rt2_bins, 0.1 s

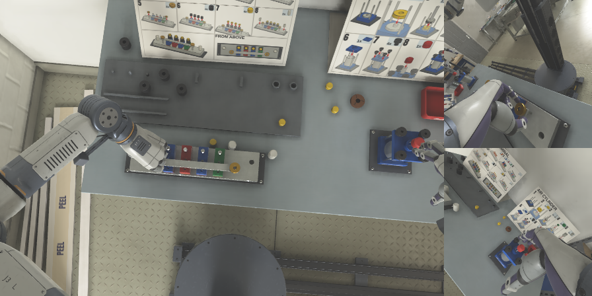R 439 -373 233, 0 0 -100, 95 30 0, 96, tips 15 -12 123, 21 106 124, 4 106 125, -13 107 122, -28 104 102. L 432 265 99, 0 0 -100, 52 85 0, 21, tips 15 -22 124, 15 -72 125, 6 -43 74, -10 -40 66, -21 -39 60. Camera 325 86 1078, 16 0 -99, 9 -100 1

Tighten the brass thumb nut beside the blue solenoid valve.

0 128 128 128 128 128 128 0 128 128 128 128 128 128 128 128 128 128 128 128 128 128 128 128 128 128 128 128 128 199 128 128 128 128 128 128 128 128 128 128 128 128 128 128 128
